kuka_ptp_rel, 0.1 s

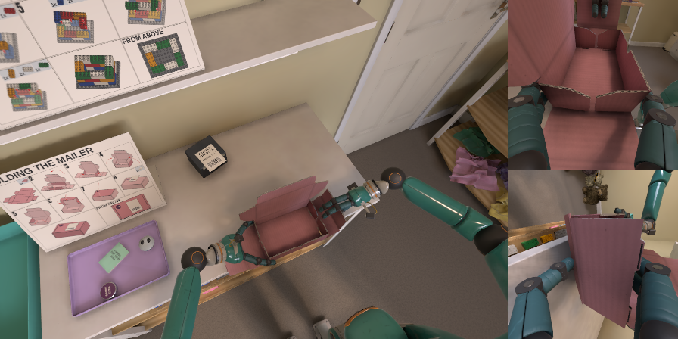R joints 35 50 -28 91 113 -64 -74, 459 -137 65, 4 88 -47, 2 47 88, 54, tips 0 -37 145, 12 35 147, -12 35 147. L joints 42 46 -37 82 118 -62 9, 473 97 41, -2 -90 -44, -100 2 0, 126, tips 0 77 144, 12 -78 145, -12 -76 146. Torso joints 473. Base. Camera 285 199 891, 45 -19 -87, -41 -91 -1

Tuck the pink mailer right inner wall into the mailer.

R: PTP_REL {A1 1.66, A2 0.40, A3 -1.48, A4 1.72, A5 -2.33, A6 0.84, A7 3.57}
R: GRIP(39.5)
R: SET_thumb({thumb_x 0.0, thumb_y 4.5, thumb_z -1.5})
R: SET_index({index_x 0.0, index_y -3.5, index_z -1.0})
R: SET_middle({middle_x 0.0, middle_y -3.5, middle_z -1.0})
